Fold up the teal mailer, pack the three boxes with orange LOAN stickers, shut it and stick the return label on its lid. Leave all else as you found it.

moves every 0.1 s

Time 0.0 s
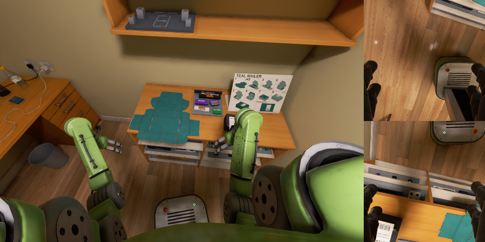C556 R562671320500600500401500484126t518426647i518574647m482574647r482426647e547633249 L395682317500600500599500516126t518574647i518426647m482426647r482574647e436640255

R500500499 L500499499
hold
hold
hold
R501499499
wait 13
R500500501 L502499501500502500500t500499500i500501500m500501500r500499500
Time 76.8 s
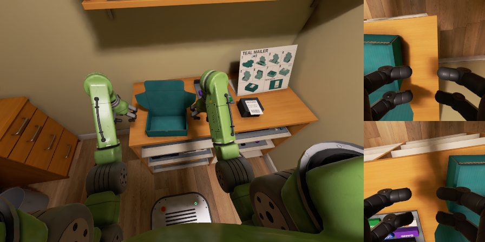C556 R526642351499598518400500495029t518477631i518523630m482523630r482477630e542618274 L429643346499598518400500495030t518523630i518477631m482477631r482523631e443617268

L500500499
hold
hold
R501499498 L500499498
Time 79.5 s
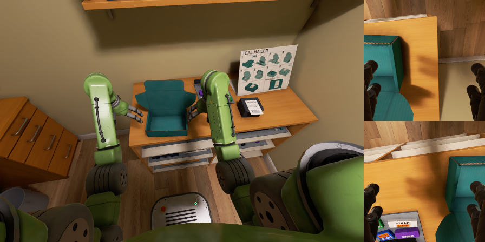C556 R526642350499598517400500495126t518428647i518574647m482574647r482426647e542618273 L429642345499598517400500495126t518574647i518426647m482426646r482574647e443617268

Rt500497499
R510501502500495499500t500508500i500495500m500495500r500505500 Lt500495500i500505500m500506500r500495500
R531504508499484498500t500512500i500489500m500489500r500511500 Lt500489500i500510500m500511500r500490500
R547506513498476497500t500511499i500489499m500489499r500511499 Lt500488500i500512500m500512500r500488500
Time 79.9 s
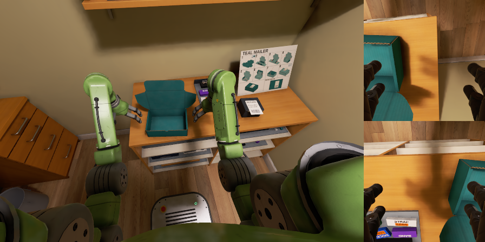C556 R535644353498599516402502480114t518436647i518566647m482566647r482434647e544617274 L429642345499598518400500495117t518566647i518434647m482434647r482567647e443617268

R553507514498473497500t500508499i500490499m500490499r500510499 Lt500490500i500511500m500511500r500489500
R553507514499473497500t500506499i500490499m500490499r500510499 Lt500493500i500511500m500512500r500489500
R553506514499473496500t500505500i500488500m500488500r500512500 Lt500495500i500511500m500512500r500489500
R552506514499473496500t500505500i500488500m500488500r500513500 Lt500495500i500511500m500512500r500489500
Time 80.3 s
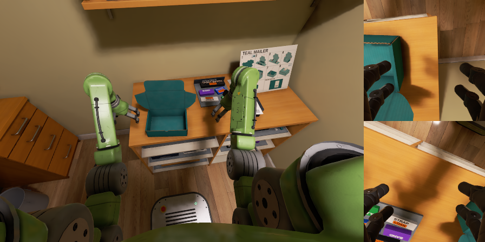C556 R555647358497599513416504446096t518443646i518555646m482555646r482444646e550614279 L429642345499598518400500495096t518557647i518445647m482446647r482555647e443617268

R552506514499473496500t500506500i500488500m500487500r500513500 Lt500494500i500511500m500512500r500489500
R552507514499473496500t500507500i500495500m500495500r500505500 Lt500493500i500511500m500512500r500489500
R552507514499473496500t500508500i500495500m500495500r500505500 Lt500492500i500511500m500512500r500489500
R552506515499473496500t500508500i500497500m500497500 Lt500491500i500512500m500512500r500489500
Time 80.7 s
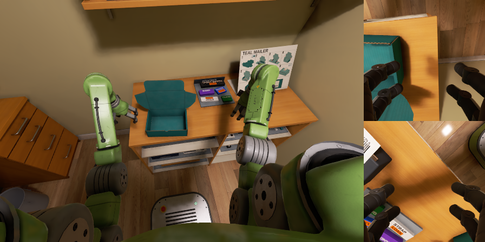C556 R581650366497600508449505414077t518452646i518545647m482545646r482455646e559609288 L429642345499598518400500495073t518548647i518460647m482462647r482541647e443617268

R552506515499473495500t500499500i500494500m500494500r500506500 Lt500491500i500512500m500512500r500488500
R552506514499473495500t500508500i500480498m500480498r500520498 Lt500491500i500512500m500512500r500488500
R551506514499474496500t500501500i500499500m500499500r500501500 Lt500491500i500512500m500512500r500487500
R541505511500479497500t500506500i500496500m500497500r500503500 Lt500488500i500513500m500512500r500487500
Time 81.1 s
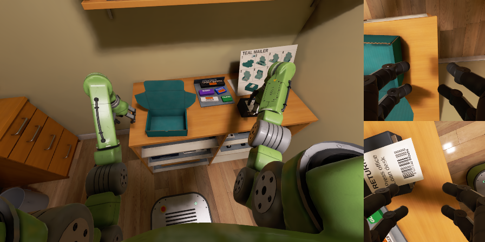C556 R603653372499600505486505401062t518457647i518535646m482535646r482465646e570603299 L429642345499598518400500495048t518537647i518473647m482476647r482527647e443617267

R520502505500489498500t500501500i500510501m500510501r500490501 Lt500488500i500512500m500505500r500488500
R504499501501497498500t500501500i500506500 Lt500487500i500506500m500506500r500494500
Lt500487500i500504500r500495500
Lt500496499i500506498m500506498r500494498
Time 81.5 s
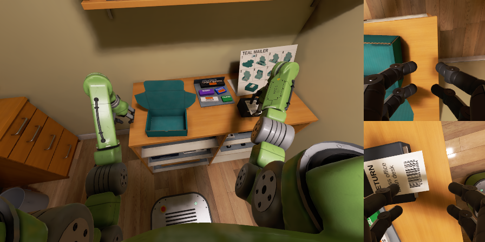C556 R606654373500600505492505400068t518458647i518542647m482542647r482458647e572602301 L429642345499598518400500495023t518521647i518482647m482482647r482518647e443617267

Lt500490496i500518493m500518493r500482493
R499500500500500500500 Lt500496500i500501500m500501500r500500499
L500500500t500492498i500507498m500507498r500493498
R498499500 Lt500503501i500491503m500491503r500509503
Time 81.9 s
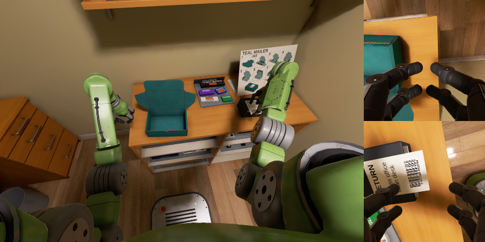C556 R606654374500600505492505400068t518458647i518542646m482542647r482458647e572602301 L429643345499598517400500495008t518514645i518490645m482490644r482510644e443617267

Lt500501501m500494502
R499498499
hold
hold
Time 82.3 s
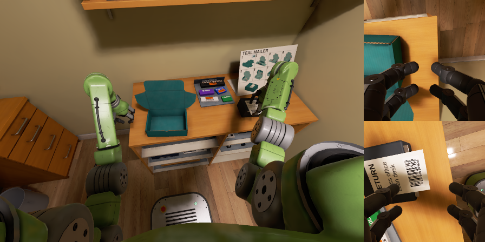C556 R606654374500600505492505400068t518458647i518542646m482542647r482458647e572602301 L429643345499598517400500495017t518517647i518484646m482484646r482516646e443617268

B501495506
B503486518
B505474532
B507464544
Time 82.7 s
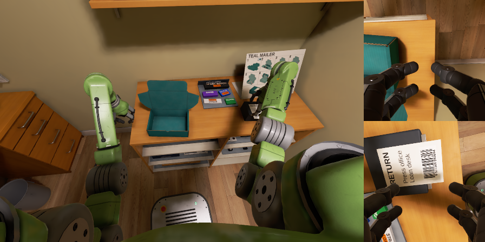C556 R606653374501600506492506400068t518458647i518542646m482542647r482458647e573602300 L430643346499598518400500495017t518516647i518484646m482484647r482516646e444617269

B509456553
B510450561
B511446566
B512444569
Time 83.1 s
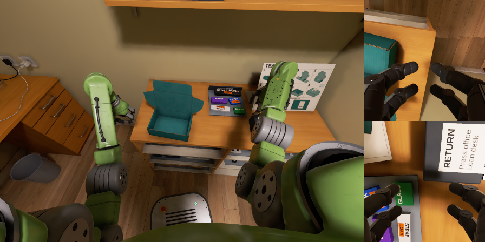C556 R605654374500600505492505400068t518458647i518542646m482542647r482458647e571602299 L429642346499598518400500495017t518516647i518484646m482484647r482516646e441617269

B512445568
B512448565
B511454558
B508460550
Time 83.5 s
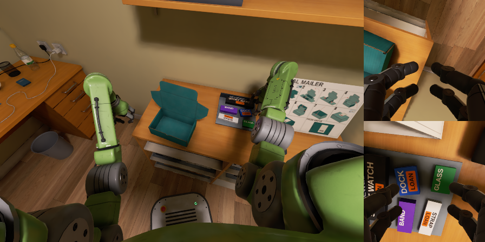C556 R605654374500600505492505400068t518458647i518542646m482542647r482458647e570601299 L428642345499598517400500495017t518516647i518484646m482484647r482516646e440617268

B506468539
B504479526
B502490512
hold
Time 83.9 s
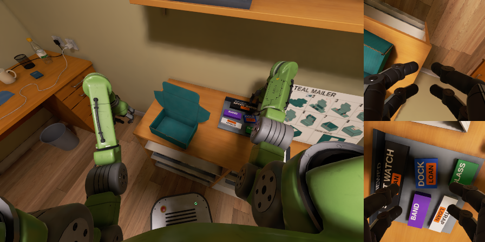C556 R605654373500600505492505400068t518458647i518542646m482542647r482458647e570601300 L428642345499598517400500495017t518516647i518484646m482484647r482516646e441617267

hold
hold
hold
hold
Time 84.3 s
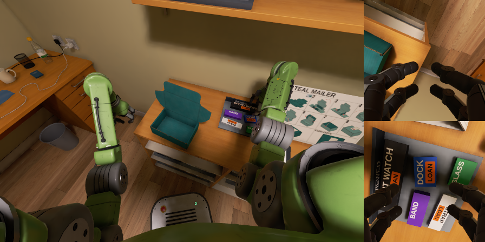C556 R606654374500600505492505400068t518458647i518542646m482542647r482458647e572602301 L429643345499598518400500495017t518516647i518484646m482484647r482516646e443617268

R502516499
R502530498499500500500
R502536497
R503534498499501500500
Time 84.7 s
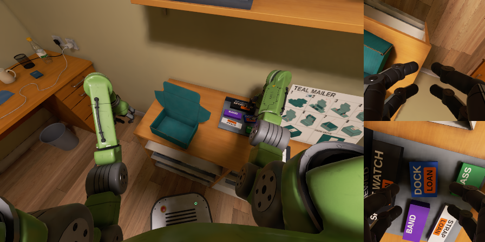C556 R607667373500600504492504400068t518458647i518542646m482542647r482458647e572606301 L429643345499598517400500495017t518516647i518484646m482484647r482516646e443617268

R502532498
R501526499
R500522499
R499517499
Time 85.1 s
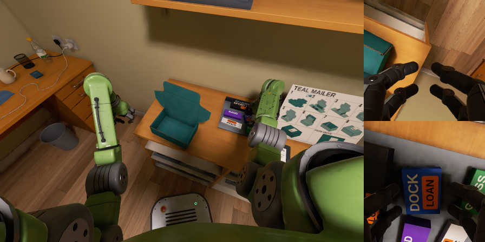C556 R607678373500600503491503400068t518458647i518542646m482542647r482458647e573611302 L429643345499598517400500495017t518516647i518484646m482484647r482516646e443617267

R499509499
R499502499
hold
hold
Rt500503500i500497500m500497500r500503500
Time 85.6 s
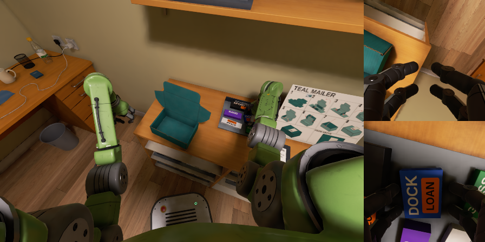C556 R607680374500600503491503400068t518458647i518542646m482543647r482458647e573612302 L429643345499598517400500495017t518516647i518484646m482484647r482516646e443617268

Rt500505500i500495500m500495500r500505500
Rt500505500
Rt500505500i500495500m500495500r500505500
Rt500505500i500495500m500495500r500505500
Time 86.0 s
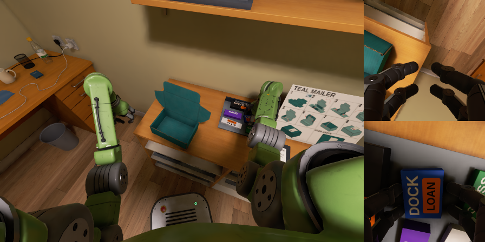C556 R607680373500600503491503400058t518464647i518538646m482542646r482463647e573612302 L429643345499598517400500495017t518516647i518484646m482484647r482516646e443617268

Rt500505500i500495500r500505500
Rt500505500i500495500m500499500r500505500
Rt500505500i500495500r500505500
Rt500500499i500500501r500505500
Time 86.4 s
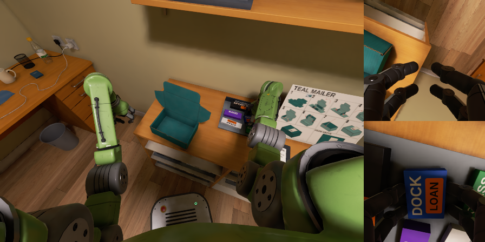C556 R607680373500600503491503400052t518468647i518536647m482542646r482467647e573612302 L429643345499598517400500495017t518516647i518484646m482484647r482516646e443617268

Rt500501500i500497500m500497500r500502500
Rt500505499i500491499m500492500r500506499
Rt500509499i500486498m500487499r500512497
Rt500510498i500484497m500487498r500514496
Ri500484497
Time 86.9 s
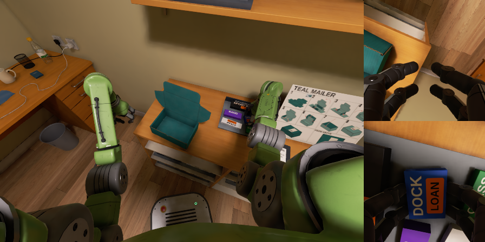C556 R607680373500600503491503400050t518470646i518536646m482537646r482470646e573612302 L429643345499598517400500495017t518516647i518484646m482484647r482516646e443617268

Rr500512497
Rm500490499
R499498499
R499490499
R500478499
R499464497
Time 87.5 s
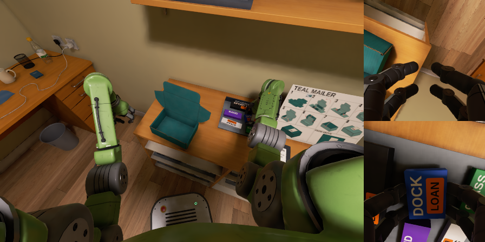C556 R607677373500600503491503400050t518470646i518536647m482537646r482470646e573611301 L429643345499598517400500495017t518516647i518484646m482484647r482516646e443617267

R496457494
R483460487501503498500
R468469479501507496500
R455481473501510494500
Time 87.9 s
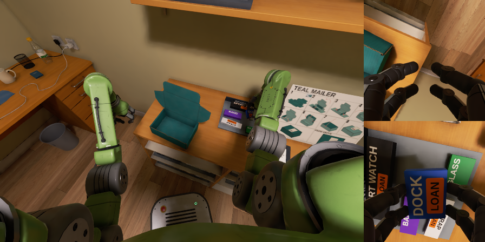C556 R600660368504600505486506401050t518470646i518536647m482537646r482470646e567609295 L429643345499598517400500495017t518516647i518484646m482484647r482516646e443617267

R449491470501511494500
R447496468501511494500
R446497468501512494500
R447498468501512494500e475516467 Le500499501
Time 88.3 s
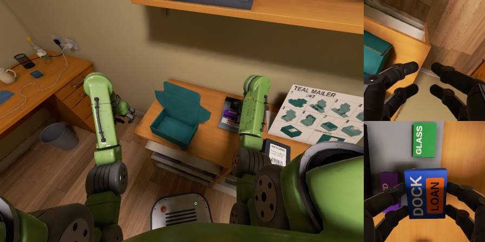C556 R579657355515599507471511405050t518470646i518536647m482537646r482470646e554615278 L429643345499598517400500495017t518516647i518484646m482484647r482516646e443617268

R448498468501511494500
R448498467500510495500
R448498466500508497500
R449500464500505500500
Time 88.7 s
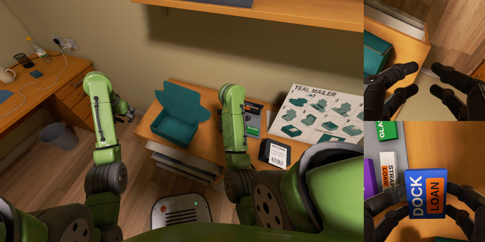C556 R557655341523597507459516410050t518470646i518536647m482537646r482470646e547618264 L429642346499598517400500495017t518516647i518484646m482484647r482516646e443616268

R450500465499503502500
R449500474498502504500
R446501486498501505500
R445502504498500506500
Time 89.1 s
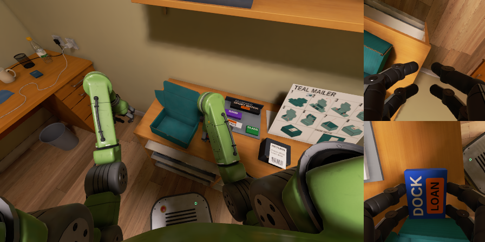C556 R534655331520598505455514412050t518470646i518536647m482537646r482470646e545617258 L429642346499598518400500495017t518516647i518484646m482484647r482516646e443616268

R447502520498500507500
R448502529498500507500
R448502530498500507500
R449501530499499508500e477492537
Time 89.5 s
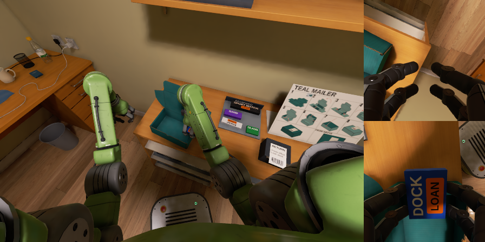C556 R514656339512599502454508411050t518470646i518536647m482537646r482470646e536617273 L429642346499598517400500495017t518516647i518484646m482484647r482516646e443616268

R449500529500499508500e477487534 L500499498
R448500529500500507500
R452501528500500507500
R470500518500500505500
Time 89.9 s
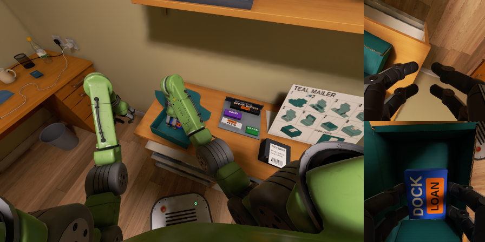C556 R490658353502600500454501411050t518470646i518536647m482537646r482470646e526613288 L429642345499598518400500495017t518516647i518484646m482484647r482516646e443617267

R490500506
R499499499
hold
hold
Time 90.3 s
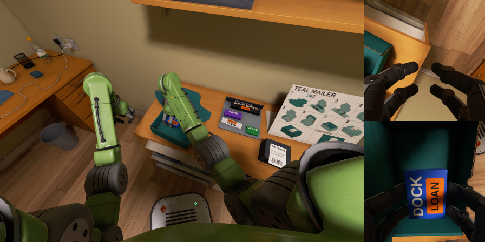C556 R487658355500600500454500411050t518470646i518536647m482537646r482470646e524613290 L429642345499598517400500495017t518516647i518484646m482484647r482516646e443617267

Rm500490498r500511498
hold
R501500500
hold
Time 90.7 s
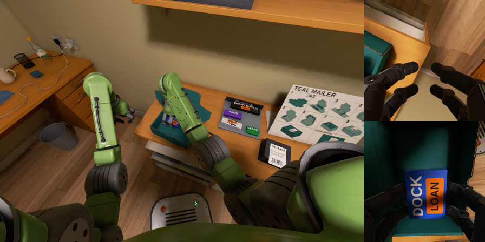C556 R487658355500600500454500411050t518470646i518536646m482536646r482470646e524614290 L429642345499598517400500495017t518516647i518484646m482484647r482516646e443617267

hold
hold
hold
R502512500500499500500
R503525501500498500500
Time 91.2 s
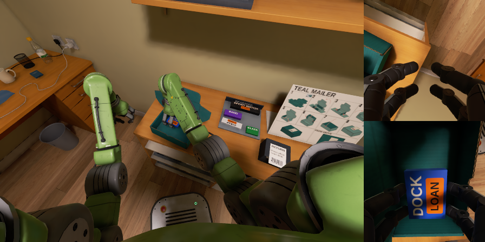C556 R487660355500600500455500411050t518470646i518536646m482536646r482470646e525615290 L429642345499598517400500495017t518516647i518484646m482484647r482516646e443617267

R502532500
R501532500
R501532499
R501529499
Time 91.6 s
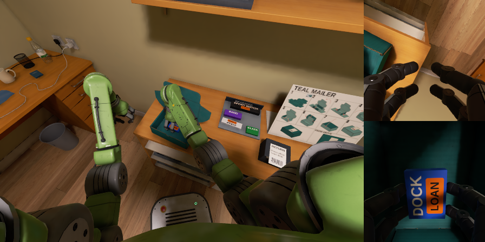C556 R487674355500600499456500410050t518470646i518536646m482536646r482470646e525622289 L429642345499598517400500495017t518516647i518484646m482484647r482516646e443617267

R501522499
R501515499
R500507499
hold
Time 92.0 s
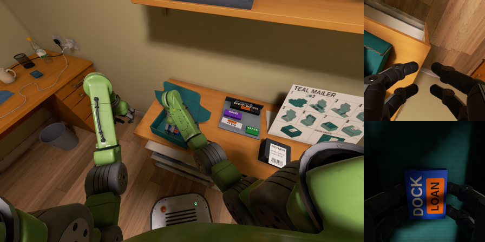C556 R487681356500600500456500410050t518470646i518536646m482537646r482470646e525625288 L429642345499598518400500495017t518516647i518484646m482484647r482516646e443617267

hold
R501501499
R500500500500500500500
hold
R501500499
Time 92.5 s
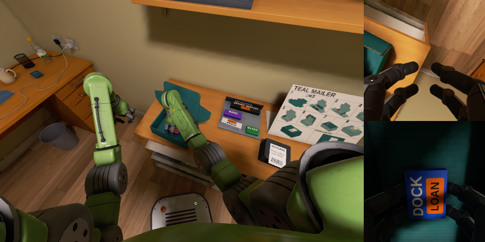C556 R487681356500600500456501410050t518470646i518536646m482537646r482470646e525625289 L429642345499598517400500495017t518516647i518484646m482484647r482516646e443617268

hold
R500499499
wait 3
Ri500486498r500510498
Rt500504499i500493499m500495499r500505499
Rt500499500i500500501m500501500r500500501
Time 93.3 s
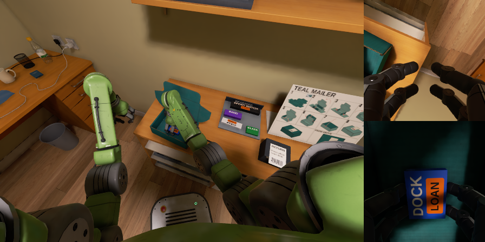C556 R487681356500600500456500410050t518470646i518536647m482537646r482470646e525625288 L429642345499598517400500495017t518516647i518484646m482484647r482516646e443617267

Ri500501500r500499500
Rt500498500i500502500m500502500r500498500
Rt500498500i500502500m500502500r500498500
Rt500497500i500503500m500503500r500497500
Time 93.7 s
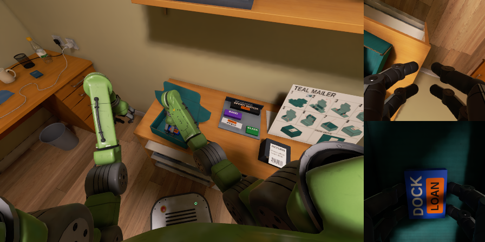C556 R487681356500600500456500410055t518467646i518539647m482539646r482468647e525625288 L429642345499598517400500495017t518516647i518484646m482484647r482516646e443617267

Rt500493500i500504500m500505500r500493500
Ri500502500m500503500
Ri500500499m500500501
Ri500498500m500497500
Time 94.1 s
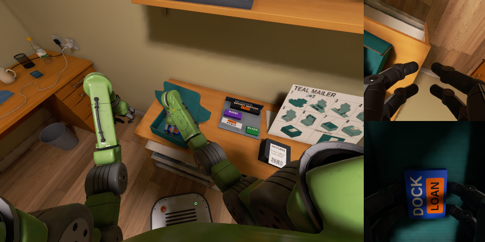C556 R487681356500600500456500410064t518461646i518541647m482542646r482462647e525625288 L429642345499598517400500495017t518516647i518484646m482484647r482516646e443617267

hold
Rm500498500
R501489499
R501472498
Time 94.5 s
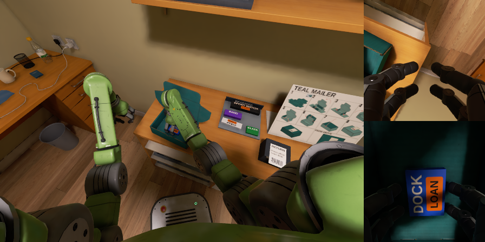C556 R487679355500600500456500410062t518461646i518539647m482540646r482461647e525624288 L429642345499598517400500495017t518516647i518484646m482484647r482516646e443617267

R501459498
R501456498
R512462491500500499500
R529472480500500497500
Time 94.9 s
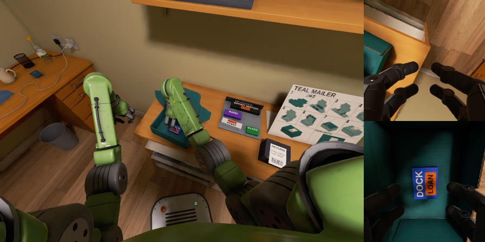C556 R491661353501600501456501410062t518461646i518539647m482539647r482461647e526618287 L429643345499598517400500495017t518516647i518484646m482484647r482516646e444617267

R544483471500500495500
R552492465500500494500
R555496463501500493500
R556497463501500492500e524502459
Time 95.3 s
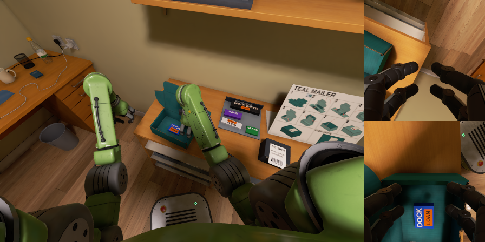C556 R513657339509600504456507411062t518461646i518539647m482539647r482461647e537617272 L429642345499598517400500495017t518516647i518484646m482484647r482516646e443617268

R556497464500500492500e522506461
R556498465500500492500e519506461
R558498476500500493500
R561499493500500493500
